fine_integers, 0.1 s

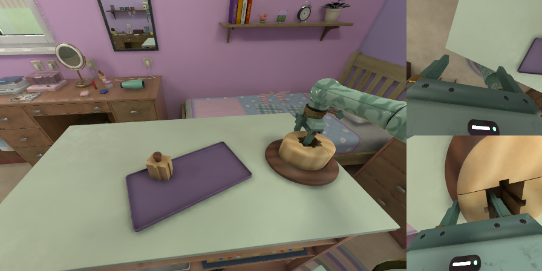R 475 -576 934, 0 0 -100, -95 33 0, 66. L 490 417 1113, 0 0 -100, 0 -100 0, 110. Base. Camera 150 -29 1373, 72 -26 -65, -34 -94 0
47464,-57562,93421,-18224,25537,42,6585,49025,41717,111304,-31414,2,17,11000,0,0,0

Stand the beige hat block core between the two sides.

47510,-57567,94668,-18214,25531,25,6585,49026,41721,111304,-31414,2,9,11000,11,-9,4
